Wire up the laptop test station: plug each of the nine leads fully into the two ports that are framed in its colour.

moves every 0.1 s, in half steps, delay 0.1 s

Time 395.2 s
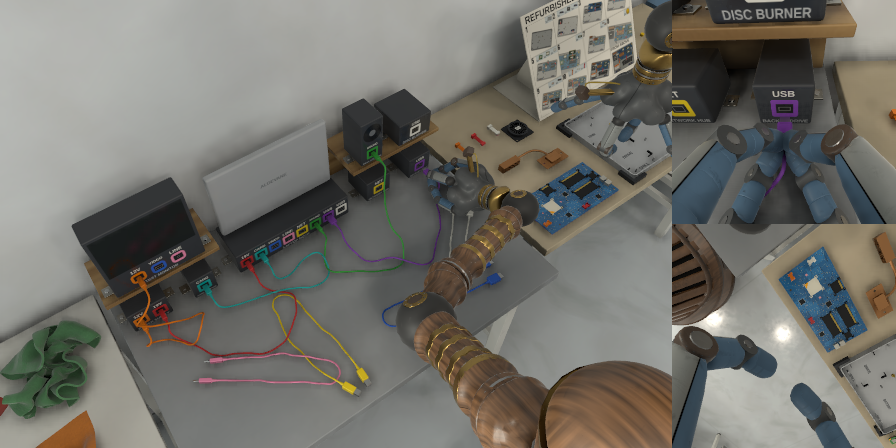C553 R633721464500600500572500569026t500478663i646500657m500523662r355500659e733646436 L550786504445541573542439567002t500509677i510499677m501488678r488502678e527734371

Lt500499499i497501498m499505497r506498497
Lt500493496i489500494m499513493r514498492
Lt500501501i500500501m499502500r502498500
L499496497
R498498495 L497496497t500501501m498502500
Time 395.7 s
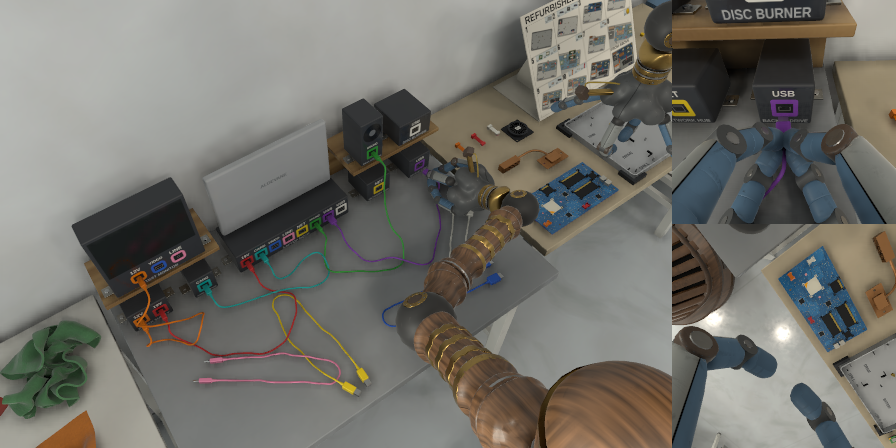C553 R633721464500600500572500569026t500478663i646500657m500523662r355500659e733646436 L551786504445541573542439567006t500512679i512500679m501486679r486502680e527734371

Lr503498499
Lr504497498
Lm498504498
Lr505497497
L498496499499502502500m498505498
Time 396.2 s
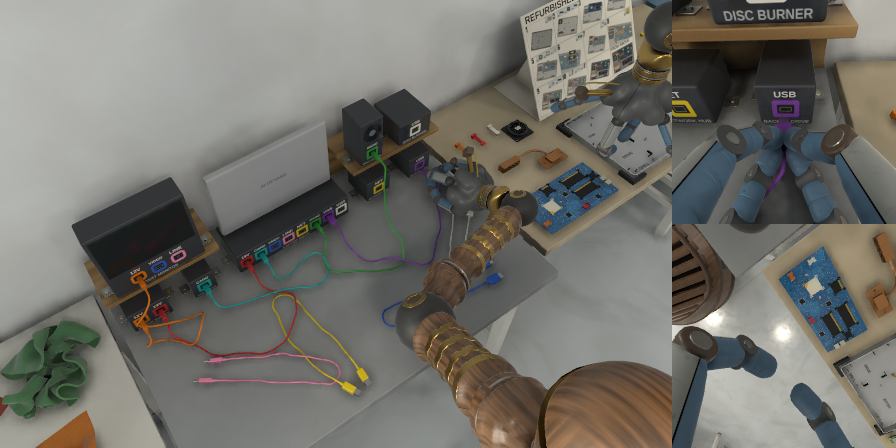C553 R633721463500600500572500569026t500478663i646500657m500523662r355500659e733646436 L550786504445541573542439567007t500512679i513500679m501486680r486501680e527734371

L497492503496506505500m498505498r506497497
L494490504495508506500m498505497r506497496
L493492506m497506497
L495494506r507496496
L496496505m497506497
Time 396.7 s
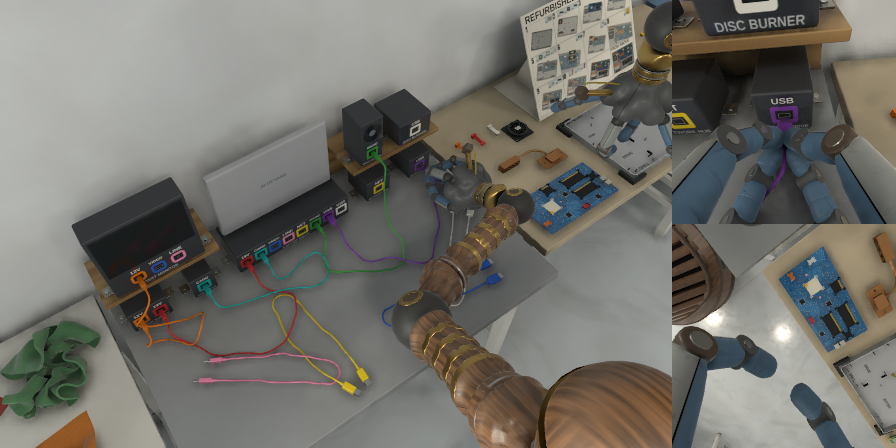C553 R633721463500600500572500569026t500478663i646500657m500523662r355500659e733646436 L549785506447542574547442567006t500512679i513500679m500487680r486501680e526732371

L497498503r508495496
hold
L498500499
Lm497507496r509495495
L497498501
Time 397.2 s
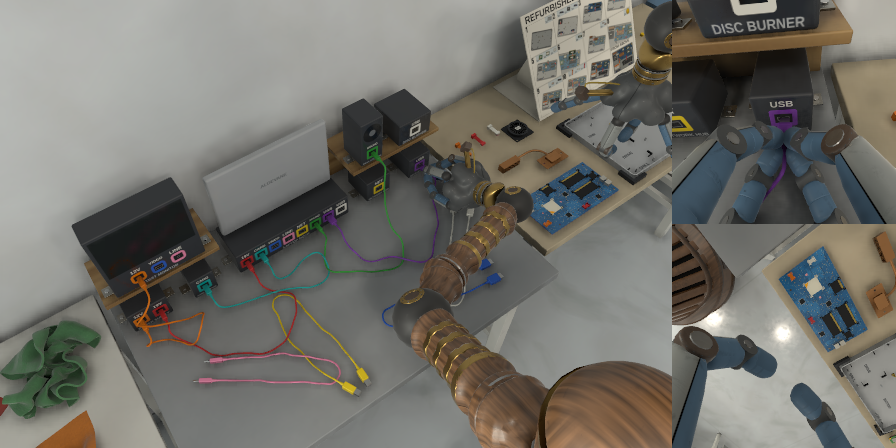C553 R633721463500600500572500569026t500478663i646500657m500523662r355500659e733646436 L549785506447542574547442567006t500512679i513500679m500487680r486501680e526732372

hold
L496496500r509494496
L495496502r510494496
Lm496508496r510494495
L497498503
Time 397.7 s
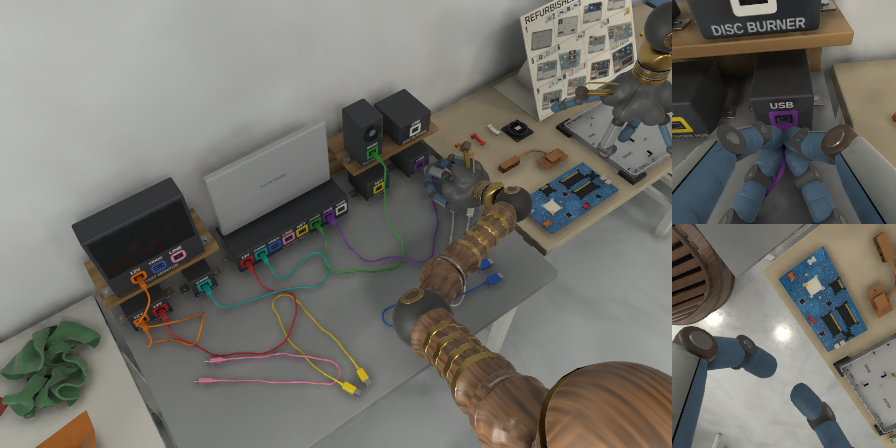C553 R633721463500600500572500569026t500478663i646500657m500523662r355500659e733646436 L548785507447542574547442567006t500512679i513500679m501486679r487500680e526732372

L497498503500500500500
Lm495509495
Lr510494494
hold
L494498504m495510495
L490498507
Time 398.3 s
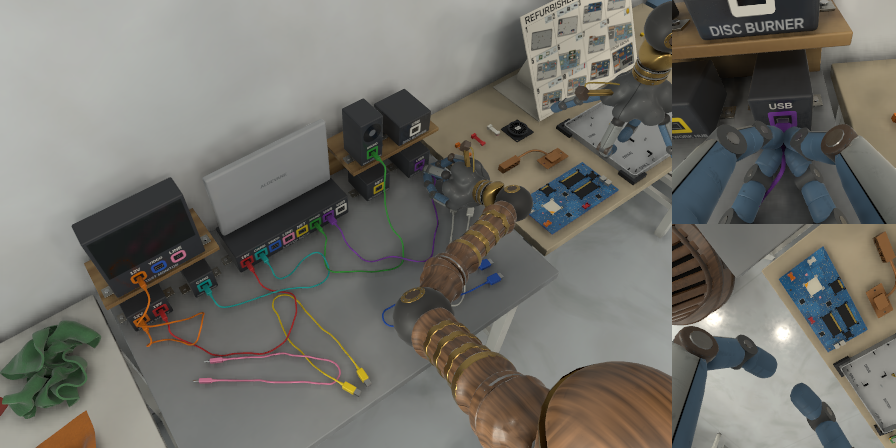C553 R633721463500600500572500569026t500478663i646500657m500523662r355500659e733646436 L548785507447542574547442567006t500512679i513500679m501487679r487500679e526732372

L490498508m494510495
L488498512r511494495
L486498511
L483496514m494511495
L482498516r512494494
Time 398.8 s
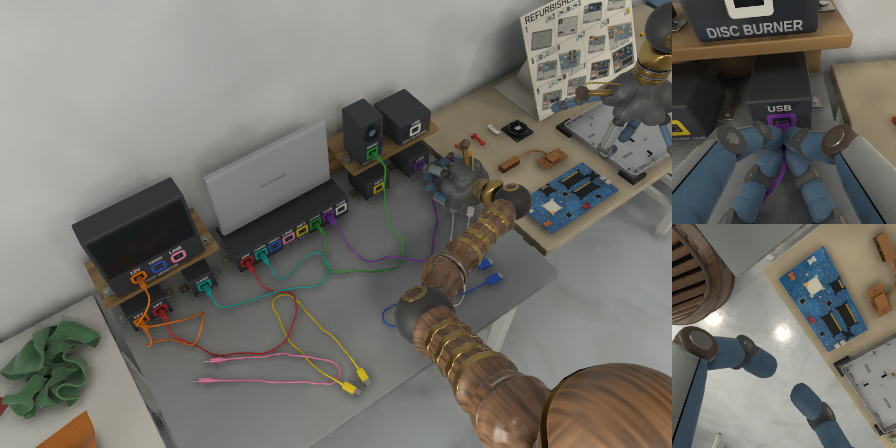C553 R633721463500600500572500569026t500478663i646500657m500523662r355500659e733646436 L548785508447542573547442567006t500512679i513500679m500487679r487500680e527731373

L484498515
L484496515m494512494r512494493
Lm494513494
L488496508
L494496499r513495493
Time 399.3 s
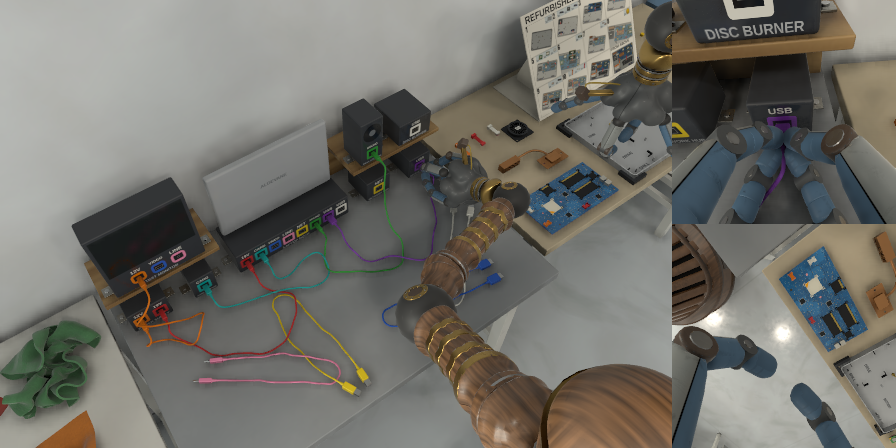C553 R633721463500600500572500569026t500478663i646500657m500523662r355500659e733646436 L547785509447543573546443567007t500512679i513500679m500486680r487499679e527731373

L497496497m494514493
L499496497
L499496497
Lm494514492r513494492
Lr514494492
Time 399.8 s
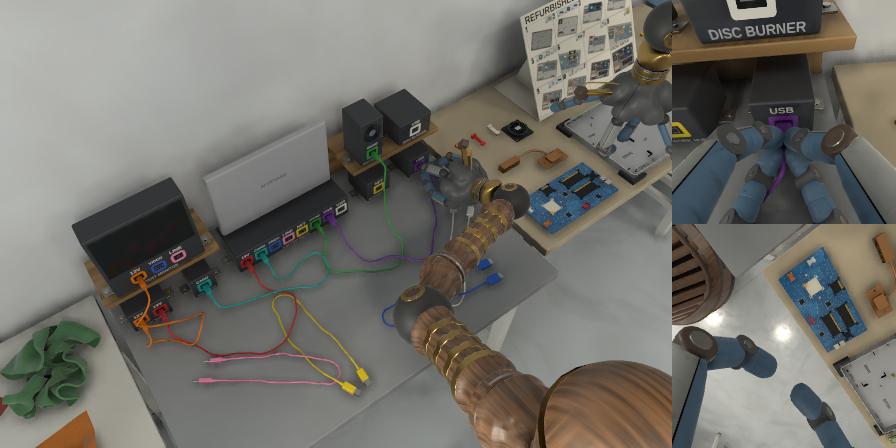C553 R633721464500600500572500569026t500478663i646500657m500523662r355500659e733646436 L547785508447542573547442567006t500512679i513500679m500487680r487500680e526731373

hold
Lt500497499i497500499m496511494r510496494
Lt500494500i494500500m498504498r504498498
Lm499502499r502499499
L499498497500500500500t500493499i493500500
Lt500500498i493501500m499504499r504500499
L498498499495500498500t500507498i505501497m499499498r499500498
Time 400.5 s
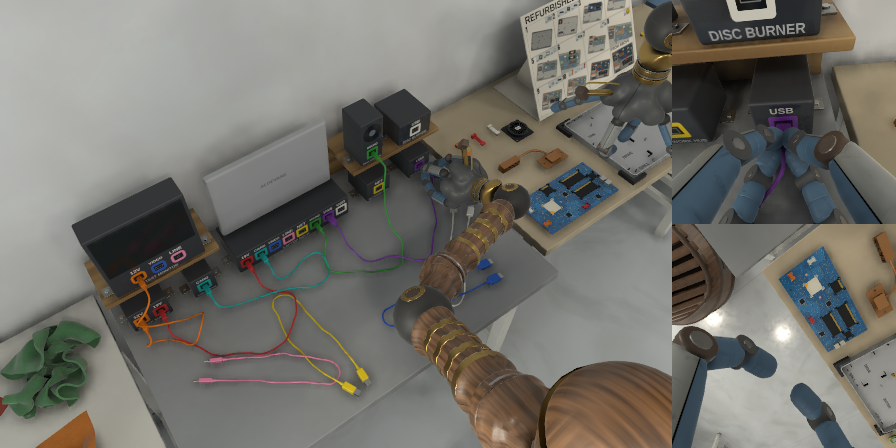C553 R633721463500600500572500569026t500478663i646500657m500523662r355500659e733646436 L547785508447542574547442567005t500510681i511499681m501485680r486500680e526731373

L497498503490500493500t500515501i512501498m499493498r493500498
L497494503487500490500t500515500i515501497m499487497r487499497
L497494501485500489500t500509499m499487498r487499499
L496494500484500491500m500493501r493500501
L496494500484500491500m500499502r498500502
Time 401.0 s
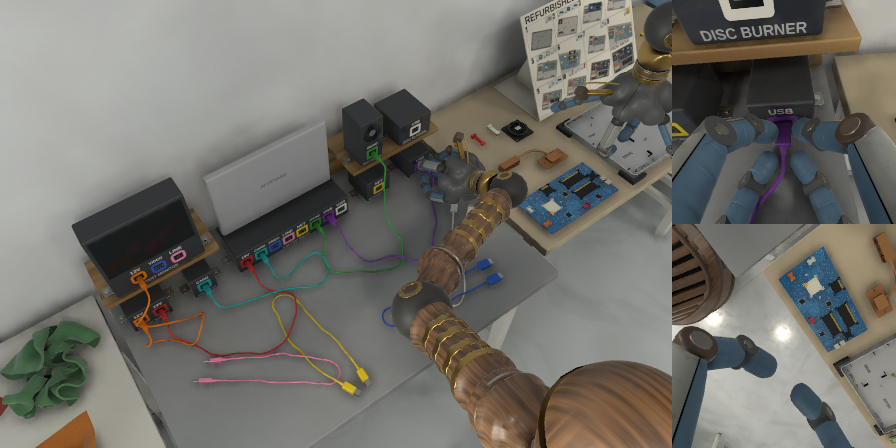C553 R633721463500600500572500569026t500478663i646500657m500523662r355500659e733646436 L547785509450554568543447573033t500526679i524500679m500474677r474500677e525728375

L499492497488500492500
L502492496492500494500r501500500
L503486493r501500500
R497498497 L503480488
R484498486 L500474480503500499500
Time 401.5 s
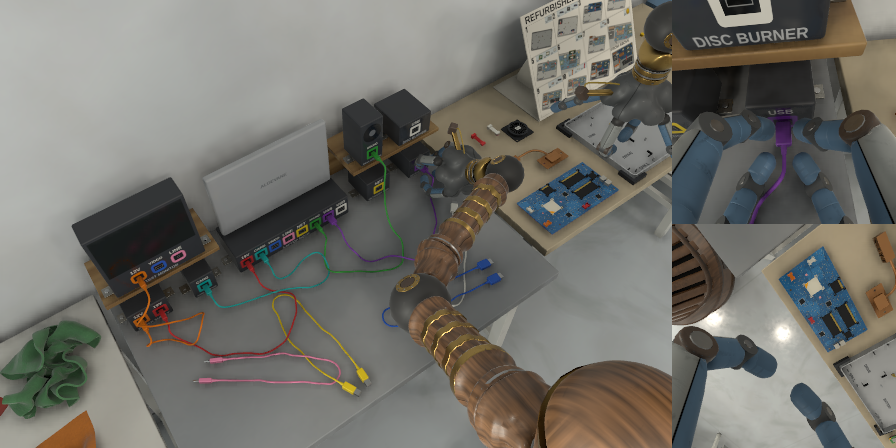C553 R633721463500600500572500569026t500478663i646500657m500523662r355500659e733646436 L547783508453562563540451577032t500526679i526500679m500474679r474500679e524726376

R468498474500498500500 L498470471503502497500
R447504461502494501500 L482466457509506491500
R429512448502492501500 L465462447516510485500t500498500i497500500m500502500r502500500
R418516439500492500500 L450460440518510480500t500498499i496500498m500503498r503500498e424554406
R414518437500492500500 L444460440519510478500t500493497i488500495m500511495r511500495e435558396
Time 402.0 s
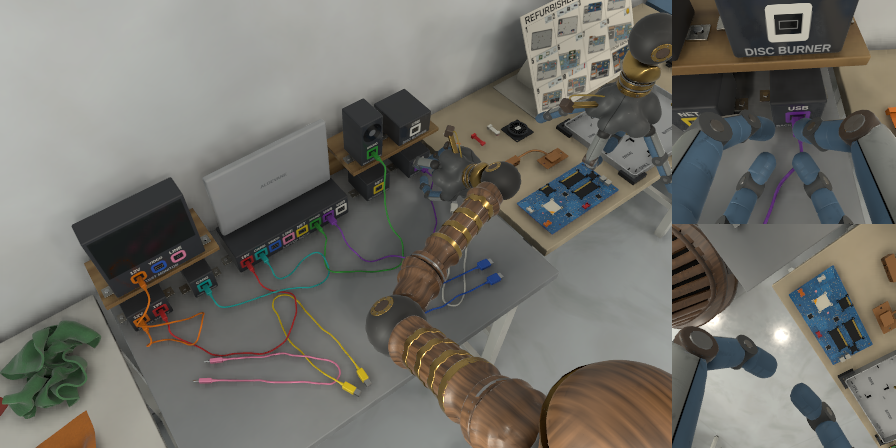C553 R622723456500600500570500572026t500478663i646500657m500523662r355500659e725646443 L544775500460560570540443572031t500526679i525500679m500475679r474500679e511732365

R416522438500492500500 L441462441521508479500t500498500i497500499m500503499r503500499e440548394
R418524439500492500500 L441462441521506479500t500493497i490500495m500510496r510500496e448540396
R416524438499492502500 L438462439521506479500t500503502i505500503m500495503r495500503e457538395
R415524435499492502500 L433464439519506478500t500499500i499500500m500501500r501500500e463534393
R413526435500492500500 L431464438517504477500t500503502i506500503m500494503r495500503
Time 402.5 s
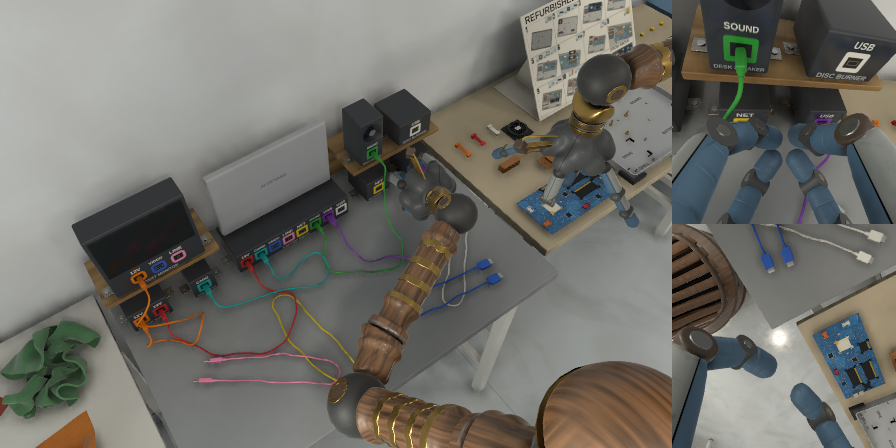C553 R599729439500600500564500577026t500478663i646500657m500523662r355500659e700648458 L529764484478552583531423556016t500519677i516500675m500483676r483500676e495745335

R412526436500492500500 L429464438517504477500
R412528436499494502500e382530528 L429464439519506478500
R411528436499494502500e379534520 L427464439518506480500i502500501e447484404
R411530434499492502500 L425462438516506479500e415444407
R408532432501492503500 L419464435515506476500e407424405
